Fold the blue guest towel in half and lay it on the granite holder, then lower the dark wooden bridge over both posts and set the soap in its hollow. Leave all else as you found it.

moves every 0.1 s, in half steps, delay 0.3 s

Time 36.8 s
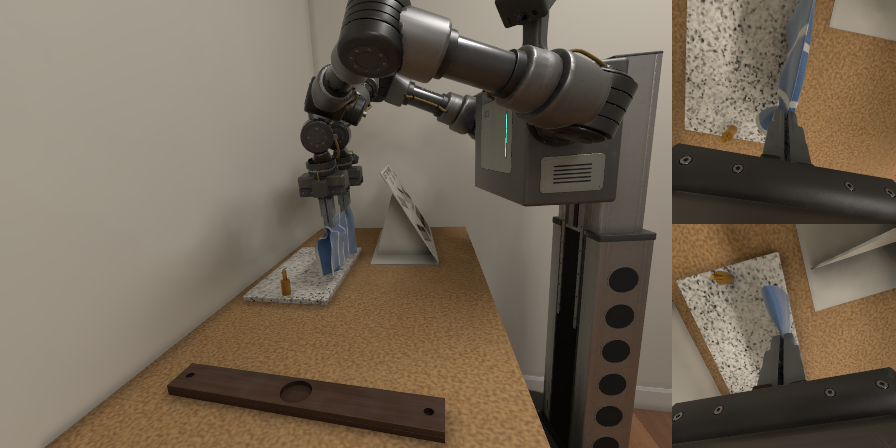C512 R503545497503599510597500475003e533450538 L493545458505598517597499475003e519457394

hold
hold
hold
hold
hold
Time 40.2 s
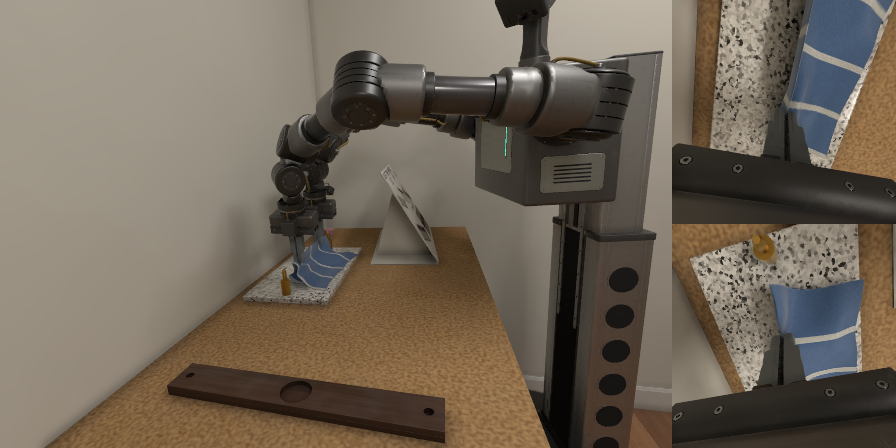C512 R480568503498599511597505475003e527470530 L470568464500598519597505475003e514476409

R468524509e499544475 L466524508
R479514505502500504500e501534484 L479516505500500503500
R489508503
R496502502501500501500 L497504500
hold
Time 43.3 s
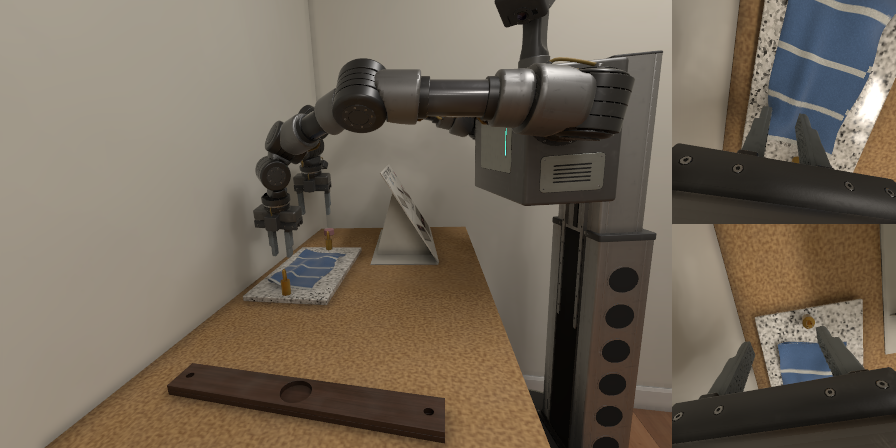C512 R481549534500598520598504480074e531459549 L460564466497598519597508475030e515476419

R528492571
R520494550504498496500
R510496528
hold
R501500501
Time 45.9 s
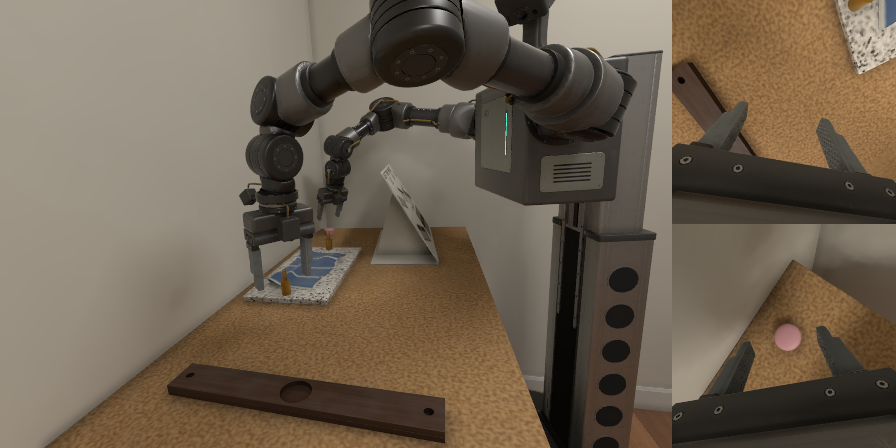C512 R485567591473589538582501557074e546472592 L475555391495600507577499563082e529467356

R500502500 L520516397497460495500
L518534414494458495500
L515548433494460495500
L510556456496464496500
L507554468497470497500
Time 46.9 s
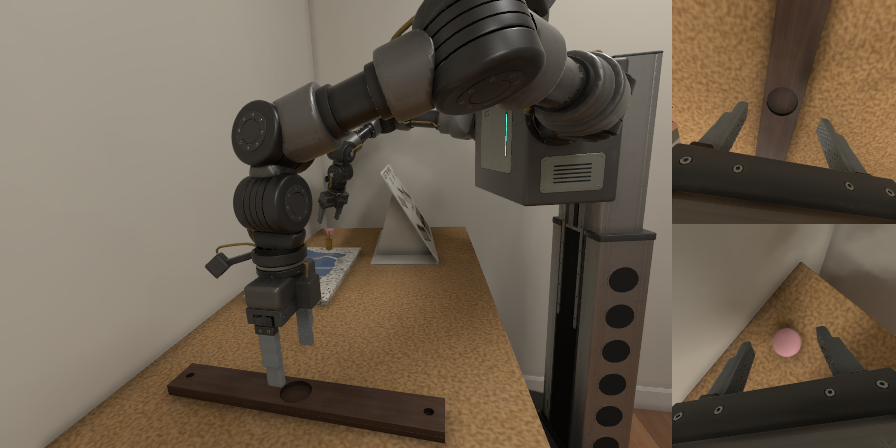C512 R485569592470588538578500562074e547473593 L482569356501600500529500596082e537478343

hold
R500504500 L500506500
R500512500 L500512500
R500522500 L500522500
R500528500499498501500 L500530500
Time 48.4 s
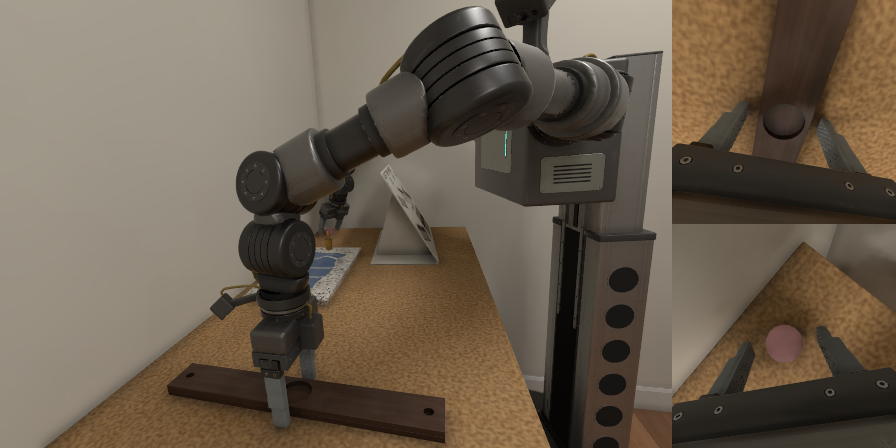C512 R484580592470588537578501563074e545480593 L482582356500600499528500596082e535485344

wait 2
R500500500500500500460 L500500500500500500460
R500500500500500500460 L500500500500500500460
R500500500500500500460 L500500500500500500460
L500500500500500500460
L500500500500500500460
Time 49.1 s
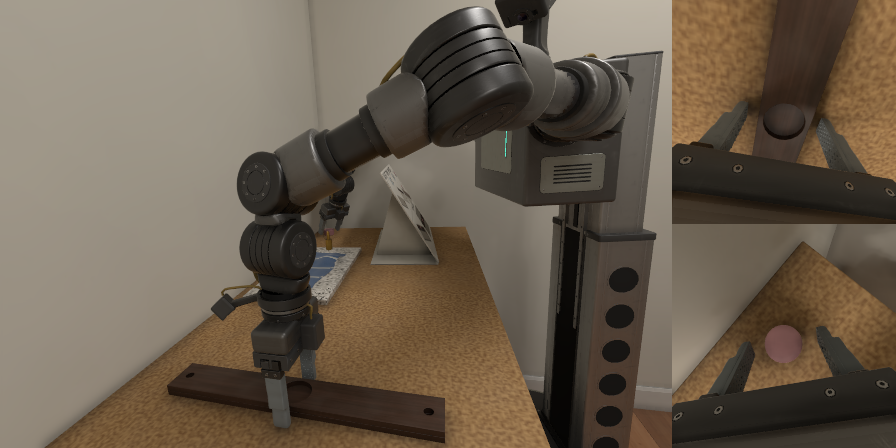C512 R484580592470588537578501563074e545480593 L482583356500600499528500596079e535485344

R500500500500500500460 L500500500500500500490
R500500500500500500460 L500500500500500500490
R500500500500500500460 L500500500500500500490
R500498500 L500498500
R500490500 L500490500
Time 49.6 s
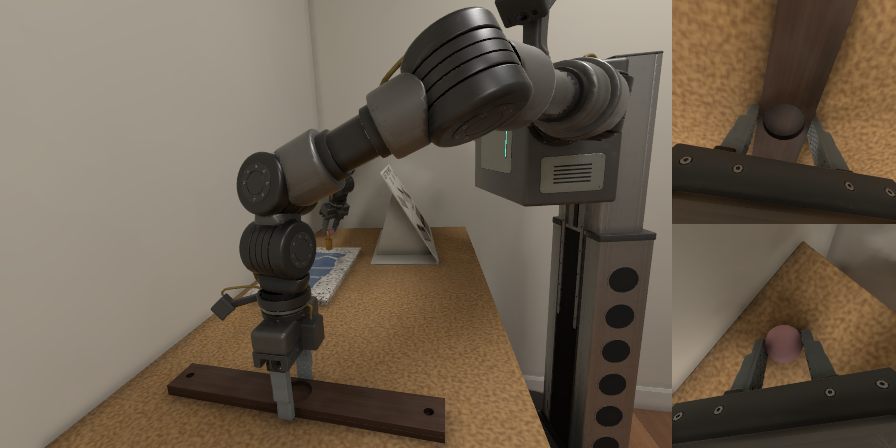C512 R484580592470588537578501563040e545480593 L482583356500600499528501596056e535485344

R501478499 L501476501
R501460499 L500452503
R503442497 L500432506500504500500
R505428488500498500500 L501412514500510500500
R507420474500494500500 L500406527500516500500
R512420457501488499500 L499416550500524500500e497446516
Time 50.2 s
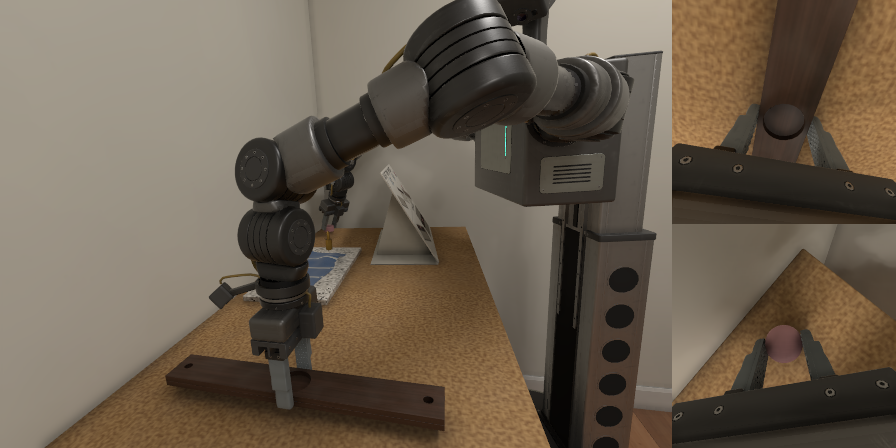C512 R484575592469588537578501563040e546478593 L482577356500600499528501596056e536483343

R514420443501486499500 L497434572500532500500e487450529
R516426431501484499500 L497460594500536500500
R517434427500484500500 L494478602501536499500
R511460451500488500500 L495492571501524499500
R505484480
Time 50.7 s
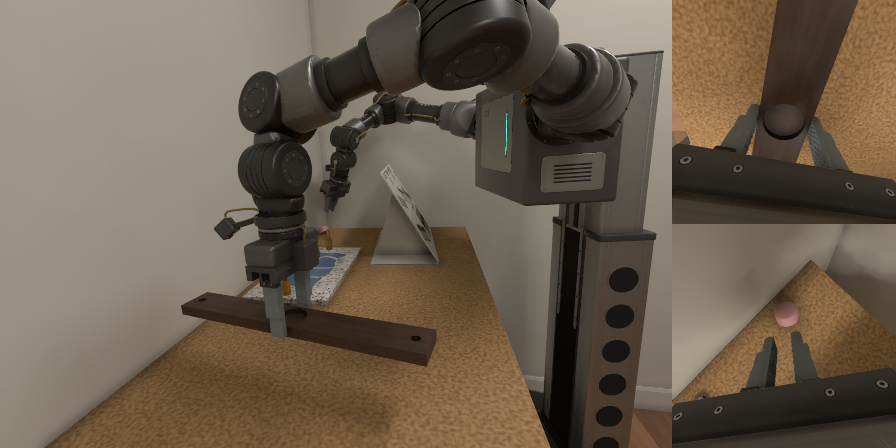C512 R487555582467588535573500569011e549465593 L481558367500600499546501589056e536471346

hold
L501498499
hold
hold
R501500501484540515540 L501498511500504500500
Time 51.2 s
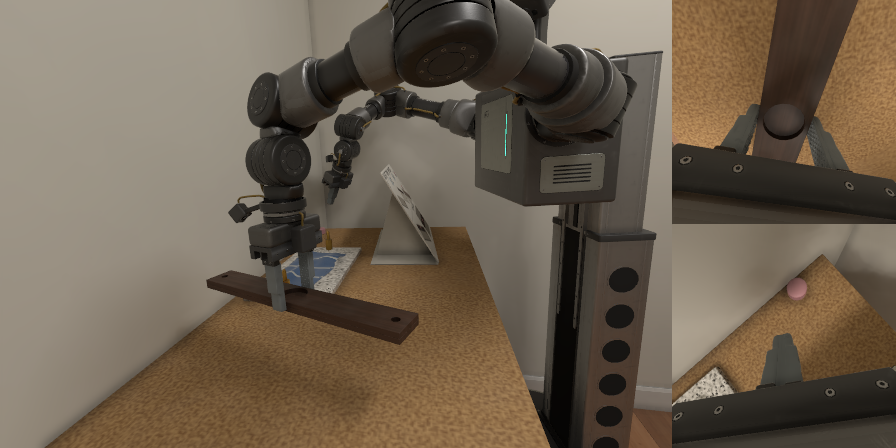C512 R489548574464588533568500574000e549459591 L481556379501600500558500581056e532469352

R500500500468580530540 L500498524500508500500
R500500500458602538540 L500498545500514500500
R500500503458604538540 L498496565500520500500
R501500501457604539540 L498498584500526500500
R501500501458604541531e500506503 L495498595500528500500
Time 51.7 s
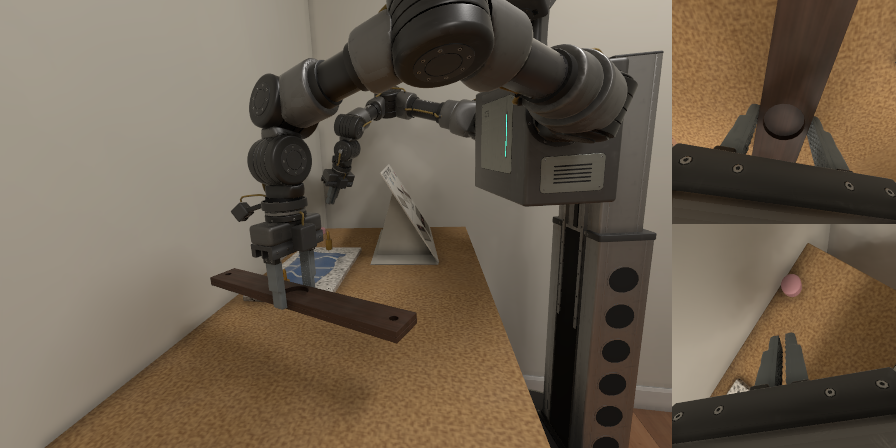C512 R489548574464588533587518546013e550460591 L481556382501600500561500579056e531469353

R500500500458604541500e500490494 L496498601500530500500
R500498500457606539500 L496496601500532500500
R500498500457606539500 L497498599500532500500e472490574
R501500501457606539500e499500499 L497496602501532501500e475490577
R500500500457604539500e500492494 L497496602501532501500e476492578
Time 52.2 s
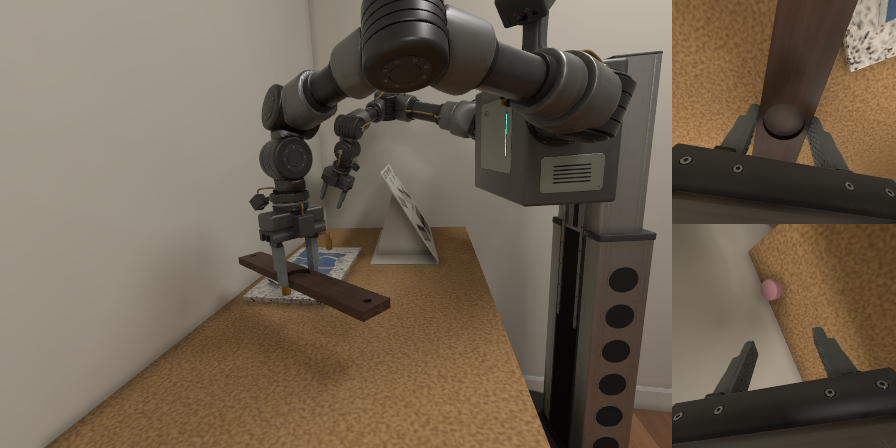C512 R489548574464587533574548454066e550462593 L480556404501600499577500563056e524468365

R500500500457604539500 L496496601500532500500e479496583
R501500499457606539500 L497498599500530500500e481498587
R501500501458604538500e498498496 L496498601500530500500e485498589
R500500500458604538500 L496498601501532501500
R500498500457606539500e499500499 L497496602501532501500
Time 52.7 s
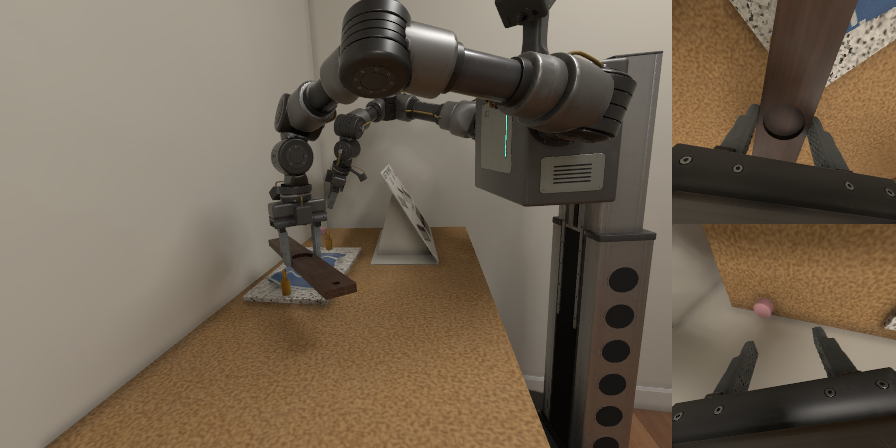C512 R489548574464588532480527406066e550463593 L479556431501600499593500537056e517466389

R503500500457606539500e499506501 L497496602501532501500
R500498500457606539500e500494497 L497498602500530500500
R501500501457606539500 L496498601500532500500
R500498500457604539500e500502500 L497498599500530500500
R501500499458604538500e498496496 L497502594500530503500
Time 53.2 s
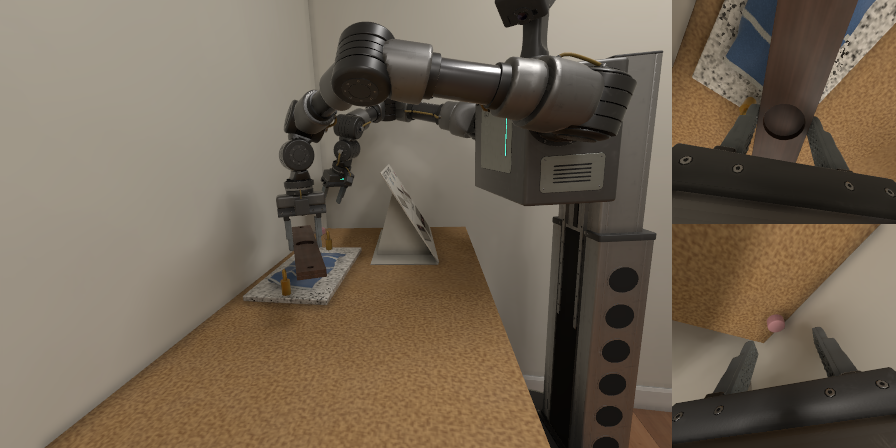C512 R489548574464588533415485449066e550463593 L478556454500600500599500513056e516466407

R501498499458604538500e498490493 L498506589500530503500
R501498499458606538500 L497512572501528501500
R501500499458604538500e500506503 L497514554500524500500
R500500500457604539500e500496497 L499516534500518500500
R500498500461598538500 L498512520500512500500
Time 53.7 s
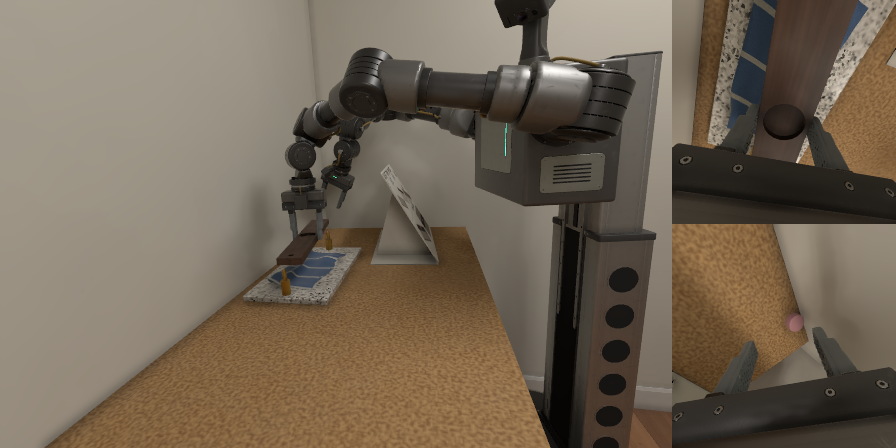C512 R489548574464588532422453542066e549462592 L477557477500600499599500487056e519469432

R501498499475564526500 L499504507
R501500499489528509500
hold
hold
hold
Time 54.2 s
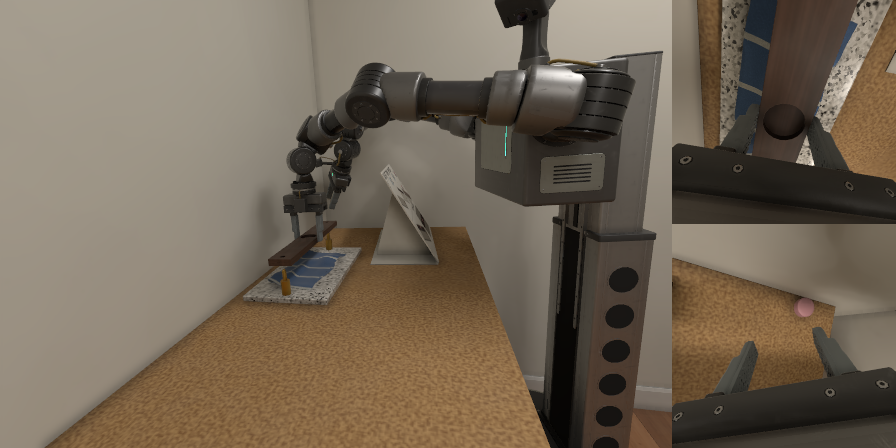C512 R489548574464587533486460591066e550462593 L476560484500600500597500475056e522473443

L500500497
L500504497
L500510497
L500514497499502501500
L500520497
L501524499
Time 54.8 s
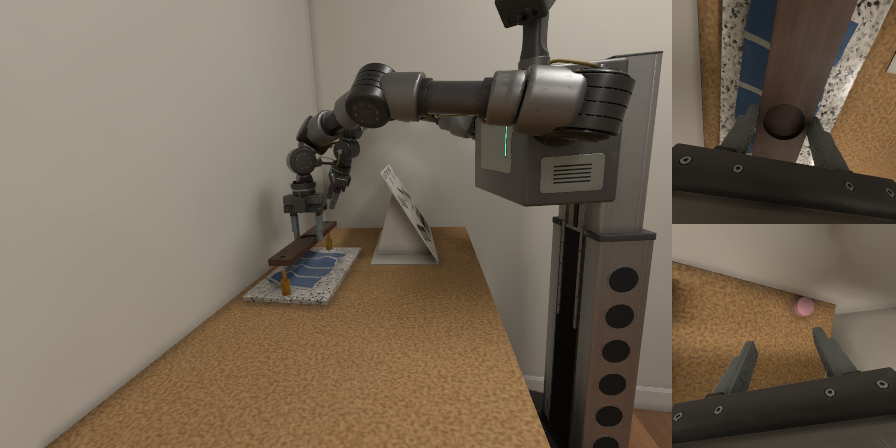C512 R489548574465588533487461591066e549463592 L476560484500600500597500475056e522474443

L501526499
L500526500
L500524500
L500520500
L500514500501500501500
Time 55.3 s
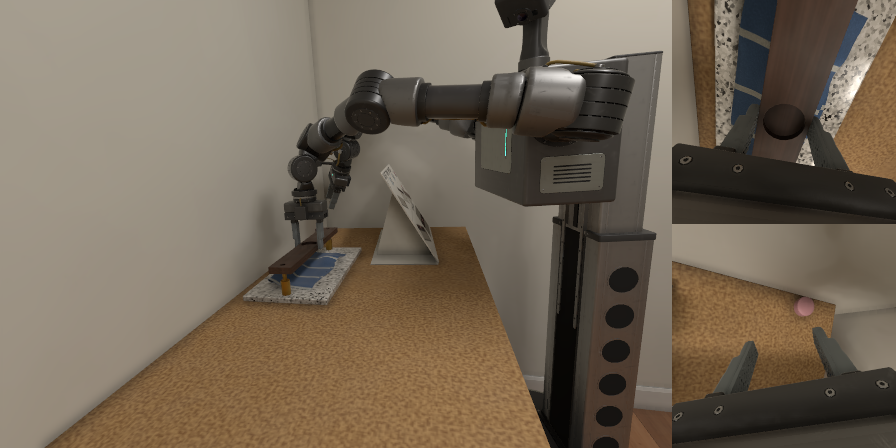C512 R489548574465588533487461591066e549462592 L476565483499600499597500475056e522477443

L500510500
hold
hold
hold
L501504499500500500522
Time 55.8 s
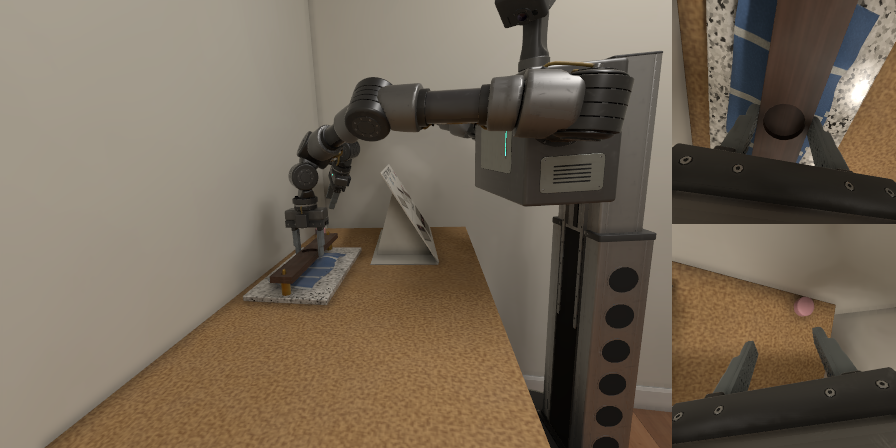C512 R489548574465588533487461591066e549462592 L476570483499600499597501475056e521480443

hold
hold
L500502500
hold
hold
hold
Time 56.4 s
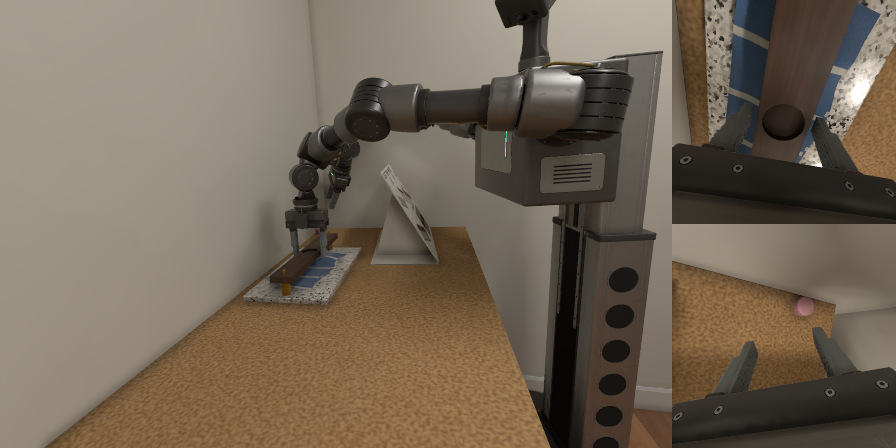C512 R489548574465588533487461591066e549463592 L476571483499600499597501475078e521481442

hold
R501498499 L500498500
R501488499e501484499 L500490500e500492503
R500476500e501472499 L500476500e500480503
R500462500e500462500 L500462500e500466503
R503456500e501456501 L501454499e500456500
R501444499e503448500 L501444499e500448500
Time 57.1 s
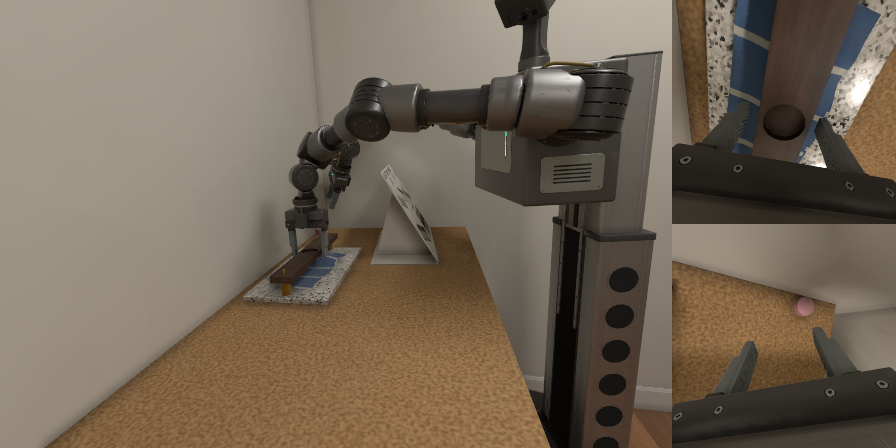C512 R489548574465588533487461591066e549462592 L476570483499600499597501475078e521480443

R500444500e503448500 L501444499e500448500
R500448500e501452501 L500448500e501450501
R500456500e500454500 L500456500e501454501
R500456500e500456500 L500456500e501456501
R500454500e500454500 L501454499e500454500
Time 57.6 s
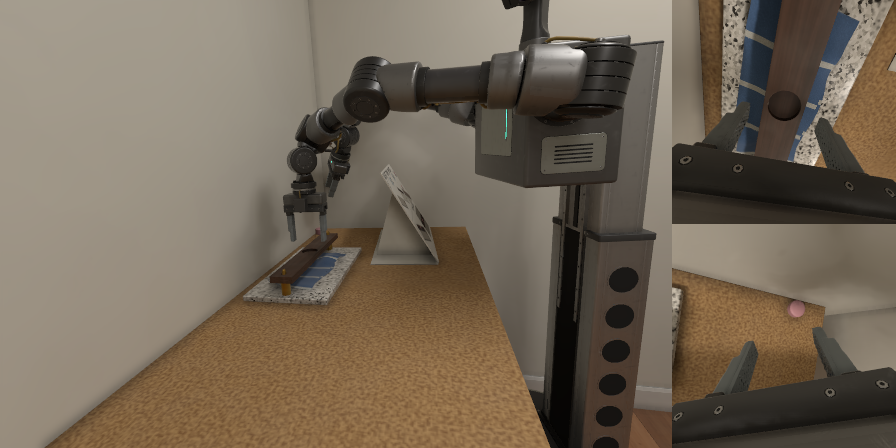C512 R489535574465588533487461591066e550448592 L476557483499600499597501475078e521467443

R500452500e501454501 L501452499e500454500
R501456499e500456500 L501456499e501456501
R501456499e500456500 L500458500e501458501
R500456500e500454500 L500456500e501456501
R500456500e500454500 L500456500e501456501
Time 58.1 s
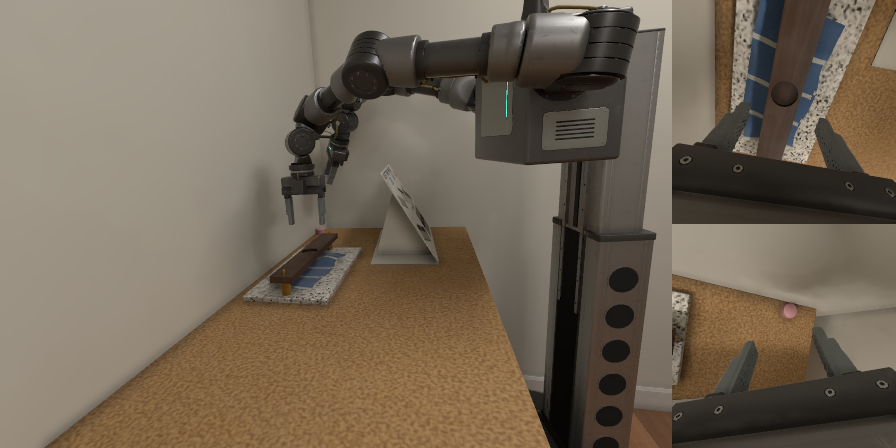C512 R489524575465588533487461591066e550439592 L476547483499600499597501475078e521458442

R500456500e500456500 L501456499e501456501
R500456500e501458501 L501456499e501456501
R500458500e501460501 L500458500e501458501
R500460500e500460500 L500460500e501462501
R501462499e500460500 L500462500e500462503
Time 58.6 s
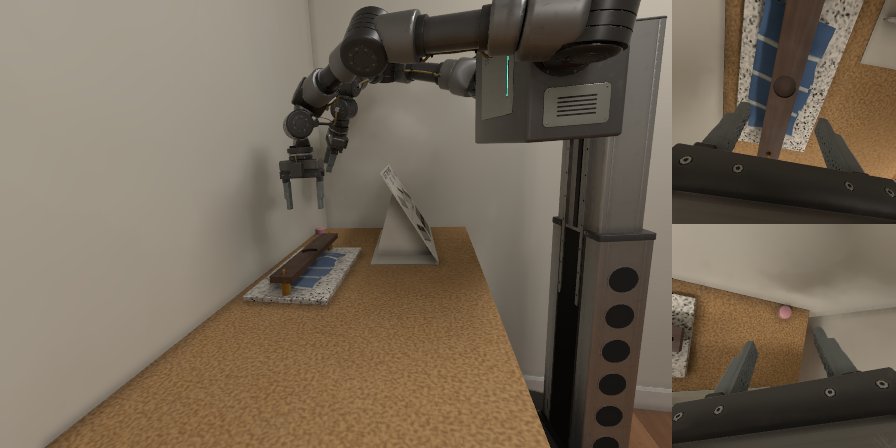C512 R489514574465588533487461591066e550428592 L476536483499600499597501475078e521447443

R500464500e499462501 L501464499e499464501
R500474500e497468500 L501474499e500470503
R500486500 L501488499
hold
hold
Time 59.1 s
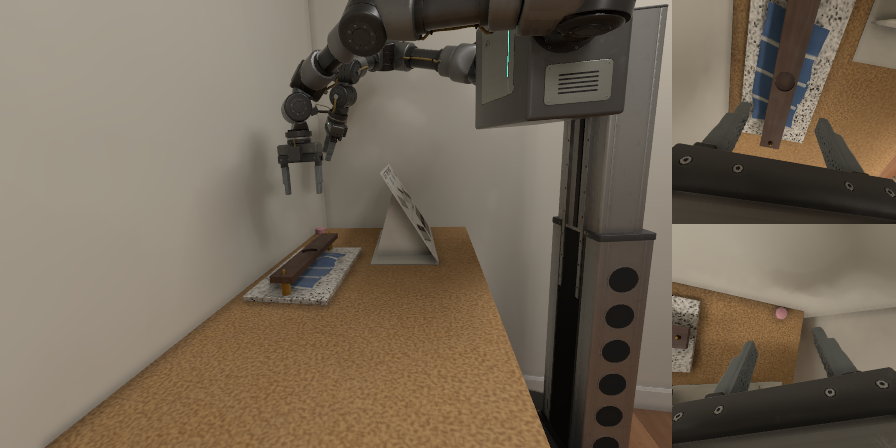C512 R489503575465588533487461591066e550416592 L476525483499600499597501475078e521435443

hold
hold
hold
R499510501499502501500 L498498487
R495524503496502502500 L494500473
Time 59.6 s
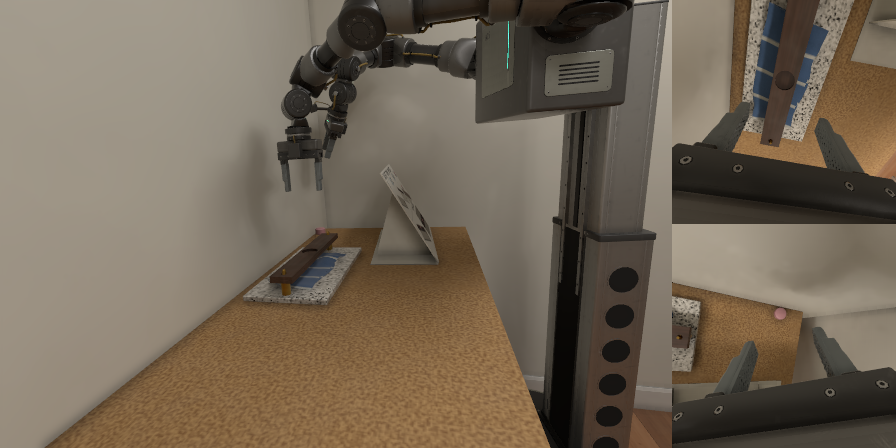C512 R489502575465588533487461591066e549416592 L476525483499600499597501475078e521435442

R491548508493506502500 L487504448
R485566511492508503500 L482506425
R481588512489510503500 L476506401
R480598514488512505500e492564509 L474506388
R480604514485514505500e492566506 L475508381
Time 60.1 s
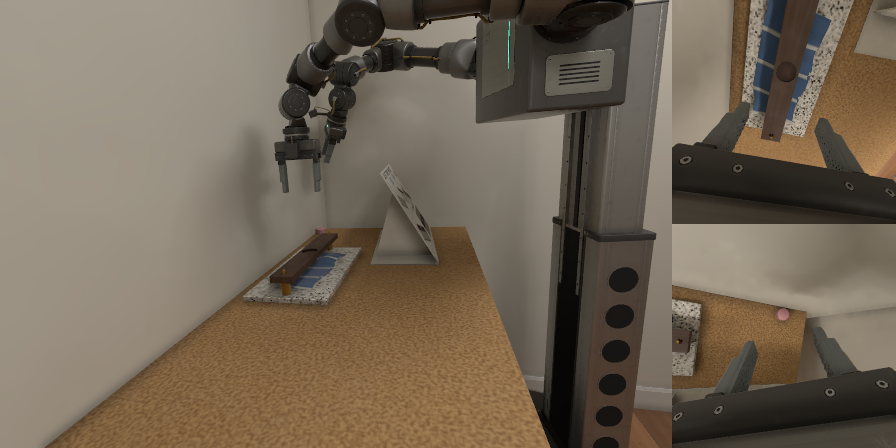C512 R488509576465588531490464593066e549419593 L475525476499600499597501475078e519434438

R480606517485514505500 L475508381
R478606518485512505500 L476508380
R478606518486512506500 L475508381
R478600518486512506500 L474508382
R480598520485514505500e501568496 L474508382e501518423
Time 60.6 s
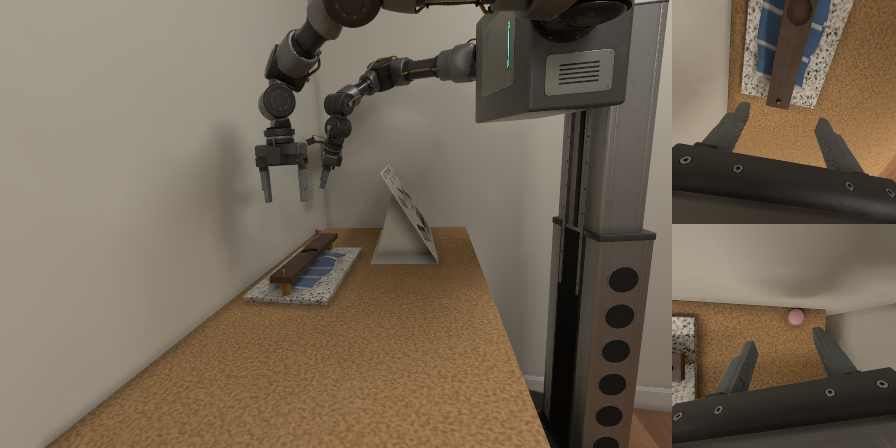C512 R482533579465590524501474597066e547435595 L468527448499600500597501475078e514432415

R483586528483514507500e503560497 L478506392e502522435
R486576536485514508500 L481506408e504516447
R491564546486512506500 L485502433
R494556551485512505500 L492502458
R496544550485512505500 L496498483
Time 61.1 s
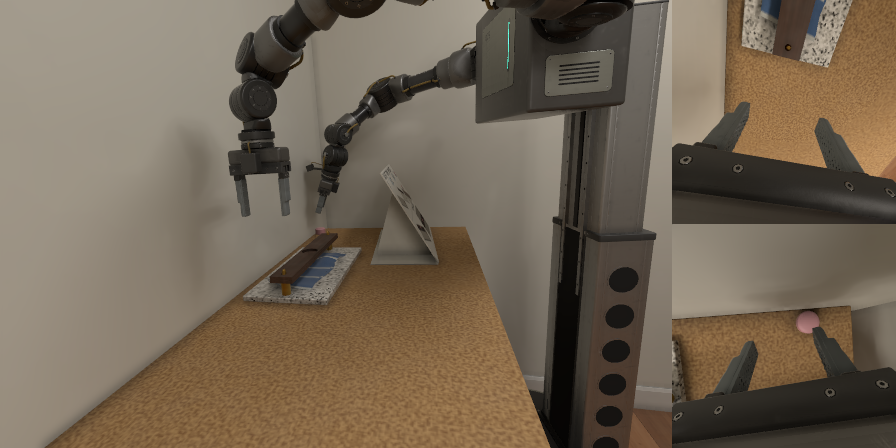C512 R477559586463591517515488598066e547456594 L462529418499600500597501475078e514435393

R498538544488510505500
R497526530492506503500
R498516520496504502500
R498506509
hold
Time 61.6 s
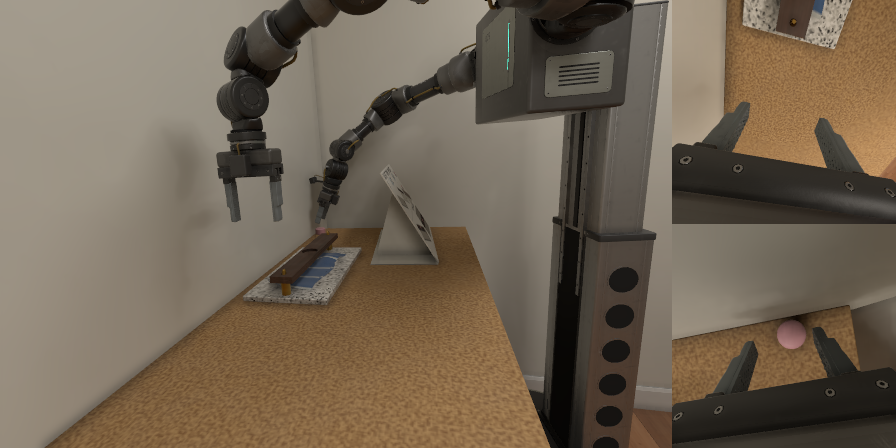C512 R476570597462592510524499597066e550466596 L461529413499600500597501475078e514435390

hold
hold
R500506500
R499512499499502501500
R496524499
R494530500
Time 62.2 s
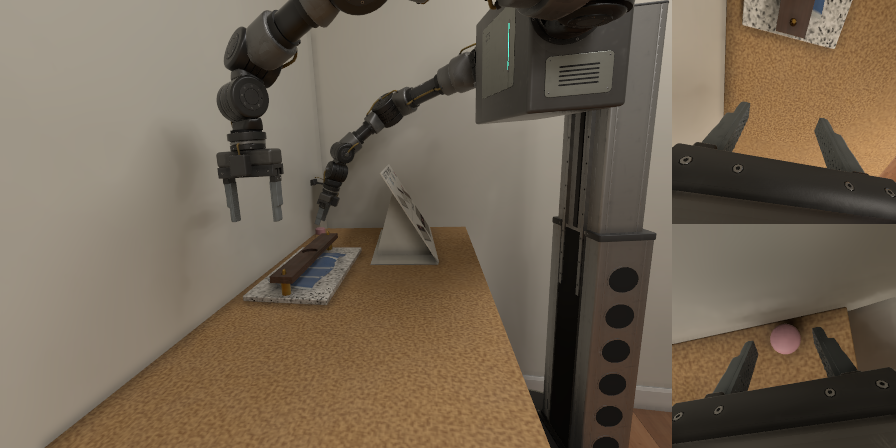C512 R476571599461592510525500597066e550467595 L461529413499600499597501475078e514435390

R497534500
R497530500
R497522500e492516479
R497514500
hold
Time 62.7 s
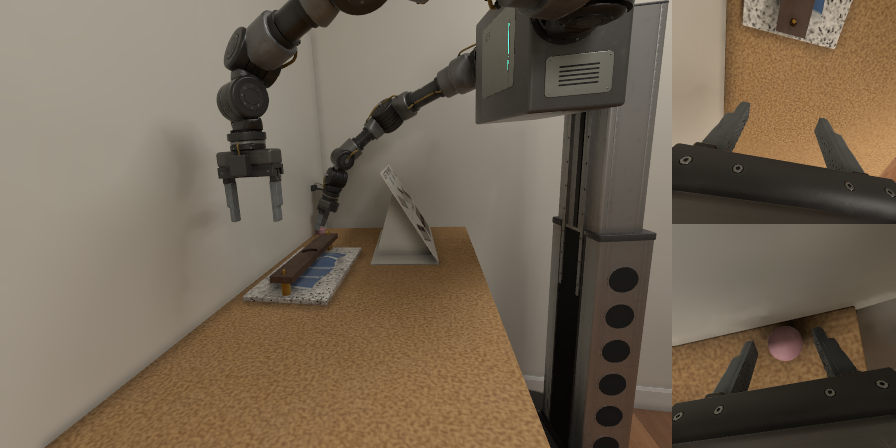C512 R475578599461592510525501597066e549472592 L461529413499600499597501475078e514435390

hold
hold
hold
R500500500500500500460
R500500500500500500460
R501500499500500500460
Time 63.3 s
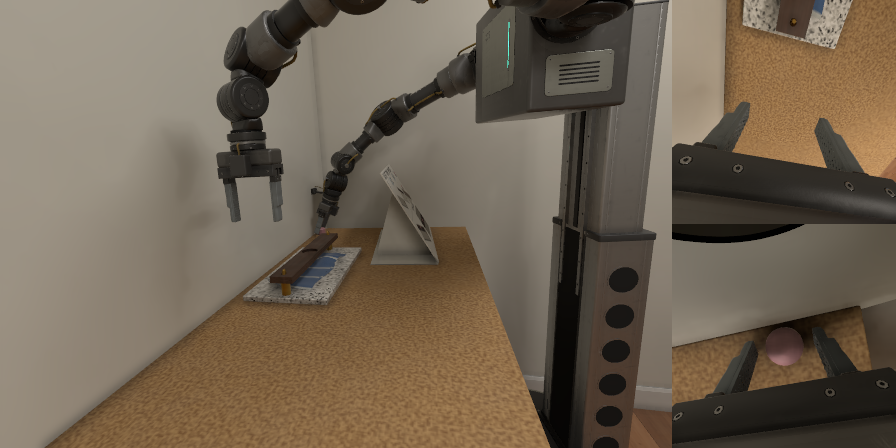C512 R474580599461592510525501597066e548475589 L461529413499600499597501475078e514435390

R501498499500500500460
R500498500500500500460
R500500500500500500490
R500500500500500500490
R501492499500500500490
R503482497
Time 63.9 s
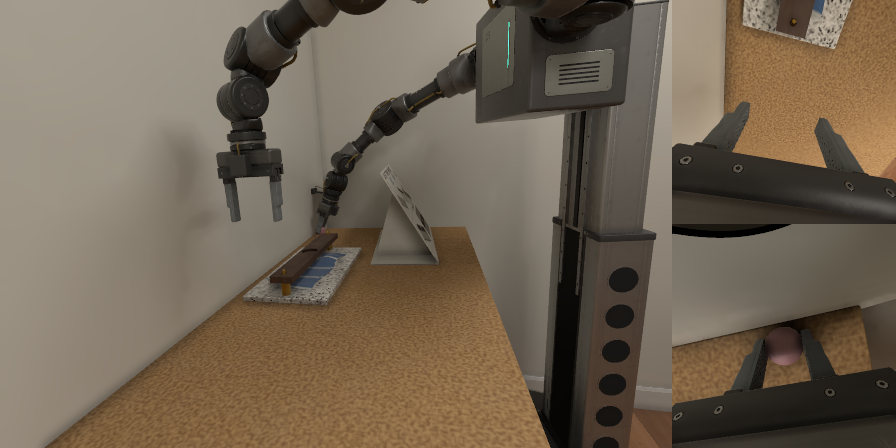C512 R474580599461592510525501597040e548475589 L461529413499600499597501475078e514435390

R504468490500498500500
R506454478
R506440457500494500500
R506434439500492500500
R504438418500488500500e492448509
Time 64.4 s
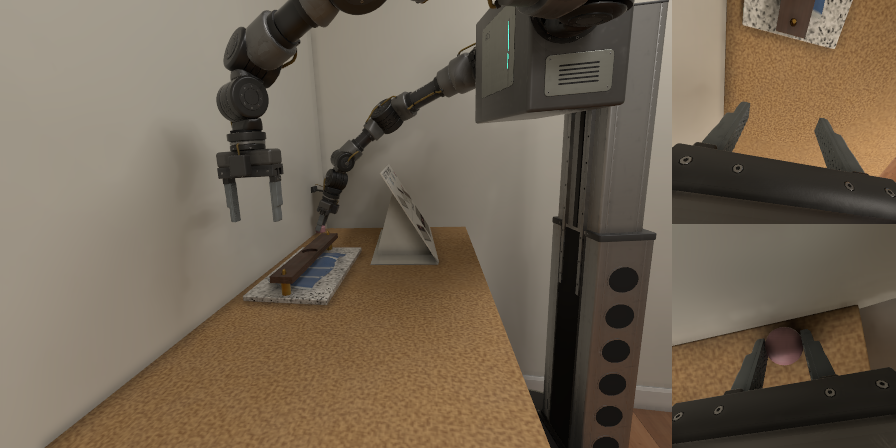C512 R475578598461592510525500597040e549472591 L461529413499600499597501475078e514435390

R503444404501488499500e486454495
R501452394500486497500e478464483
R501458391499486499500e475470477
R501466388500486500500
R498470385500486500500
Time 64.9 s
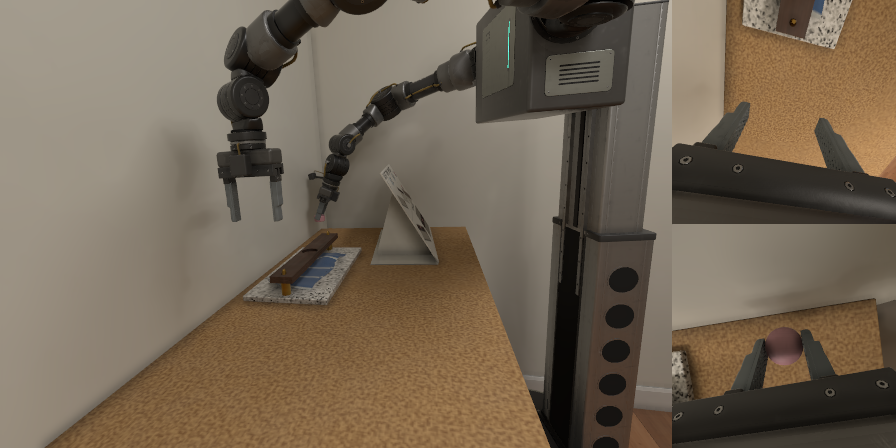C512 R476563582460591507518500598040e549460595 L461529413499600499597501475078e514435390

R498476385500486500500
R499484384500486500500e460494440
R499492381500486500500e459496434
R498496383500488500500e459500426
R498498383500488497500
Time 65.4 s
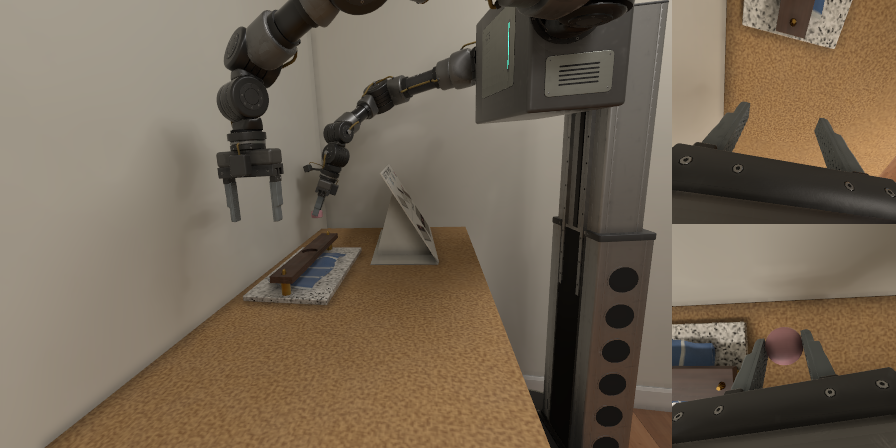C512 R476554554460591502506500600040e542455588 L461529413499600499597501475078e514435390

R498498380499486499500
R498498383500486500500
R499498384500486500500e473508417
R498498385500486500500e474502409
R498500385500486500500
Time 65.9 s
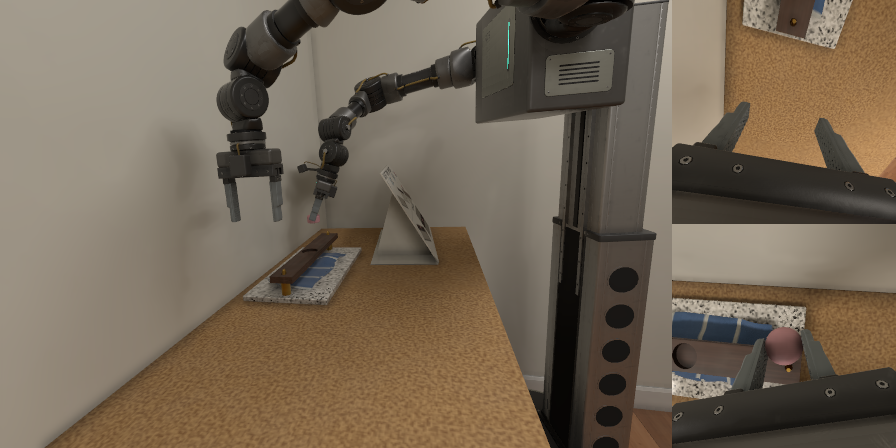C512 R475553525460592498494500600040e532455570 L461529413499600499597501475078e514435390

R498508391500486500500
R499516405500488500500
R500528425500488500500
R501532445499490501500
R500528467500492503500e502520467
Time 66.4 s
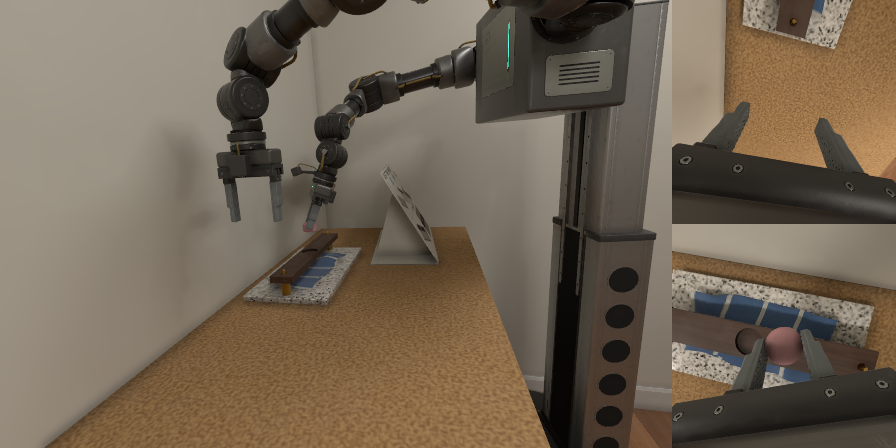C512 R475554494461592493481500598040e526459545 L461529413499600500597501475078e514435390

R500520482e502510477
R501510493500498500500
hold
hold
hold
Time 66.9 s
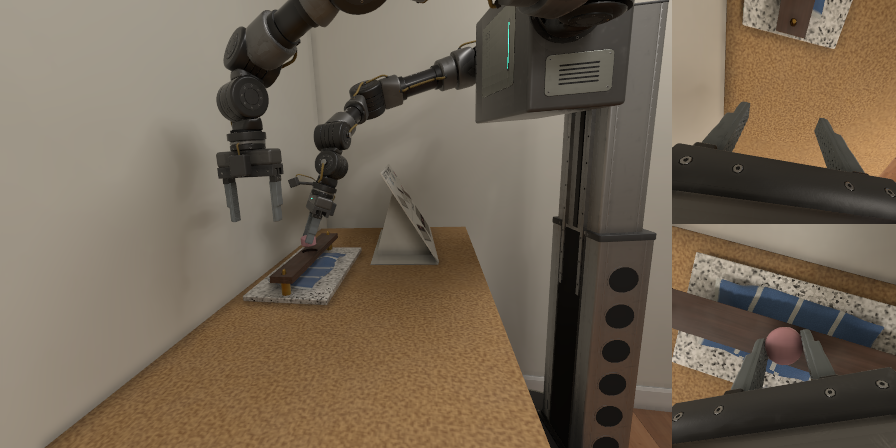C512 R475560483461592490475499597040e527464536 L461529413499600499597501475078e514435390

R500502500
R500504500
R501508499
R500510500
R500514500
R500514500
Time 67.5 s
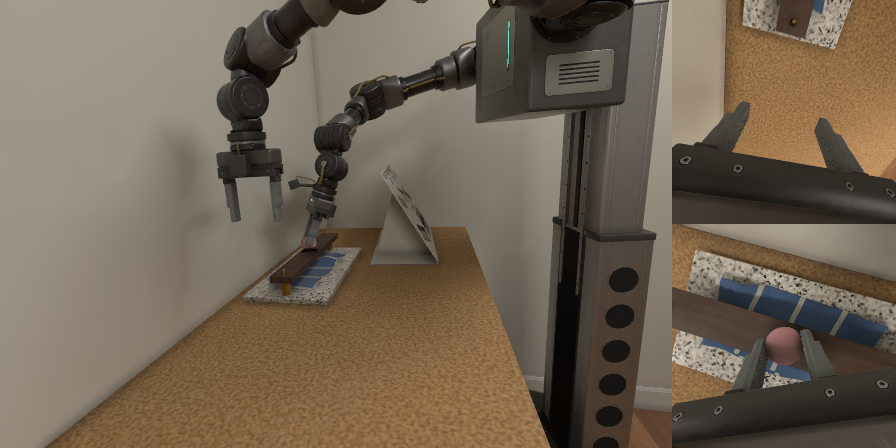C512 R475561483462592490475500597040e527464536 L461529413499600499597501475078e514435390

R501516499
R500514500
R500512500
R500506500
hold
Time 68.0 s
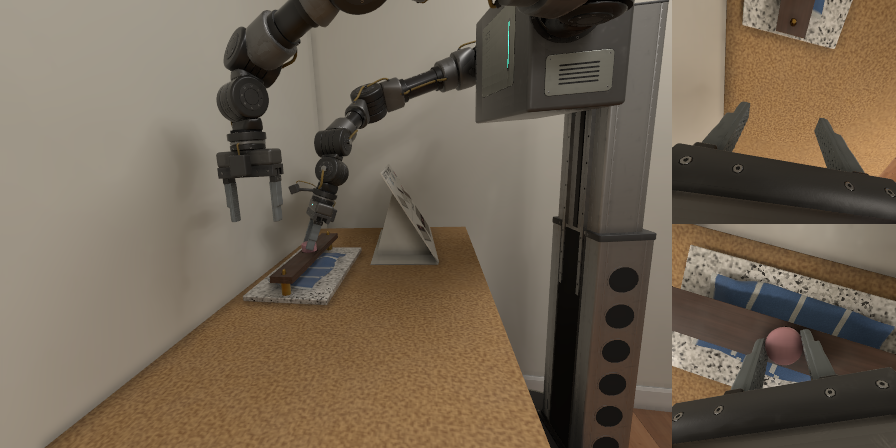C512 R475564483462592490475500597040e527467535 L461529413499600499597501475078e514435390

hold
R500504500500500500530
hold
hold
hold
hold
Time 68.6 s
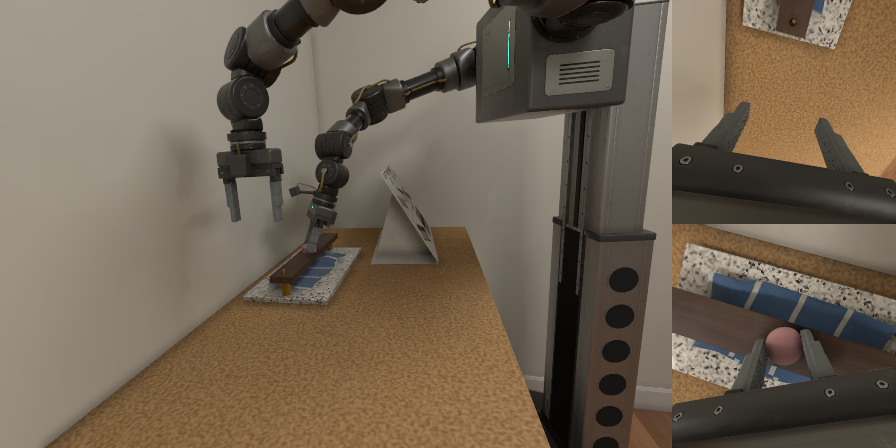C512 R475566483461592491475499597040e528468535 L461529413499600499597501475078e514435390

hold
R499502499
hold
R500494500
R500482500
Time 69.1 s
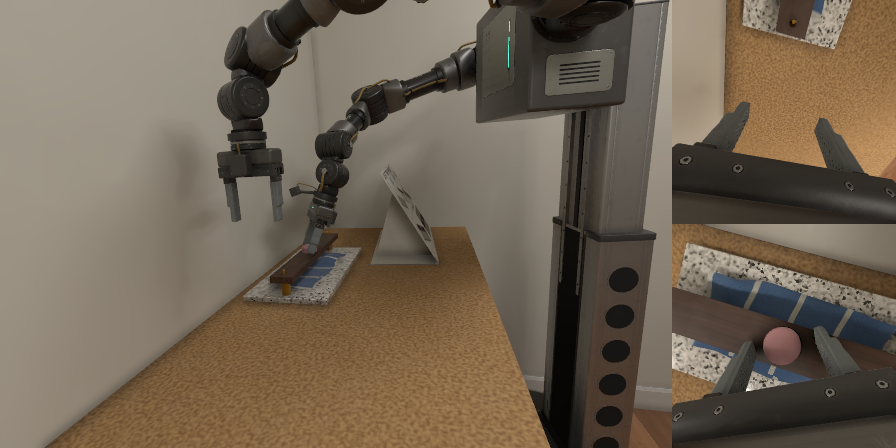C512 R475566483461592490475500597070e528468535 L461529413499600499597501475078e514435390

R500460503
R502442507e490454518
R505426518
R510418533
R514418542
R514424547
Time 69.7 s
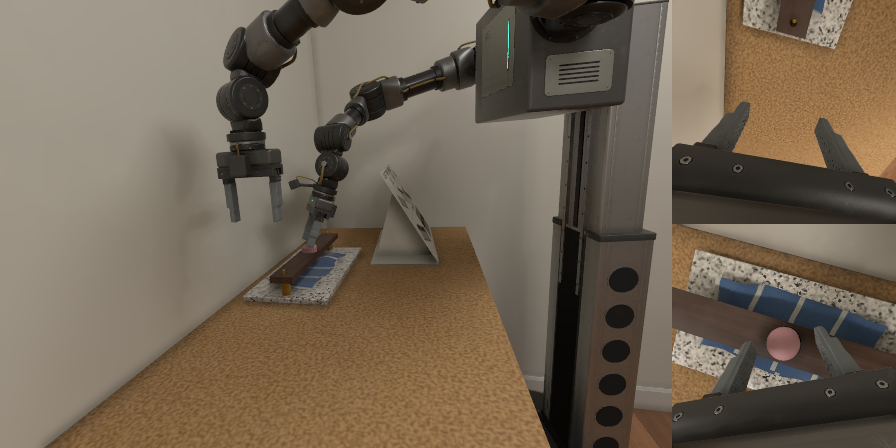C512 R475559484461592490475500597070e527463537 L461529413499600500597501475078e514435390

R511440542e503450551
R509456529e503464532
R505476515e501474517
Re500492508
hold
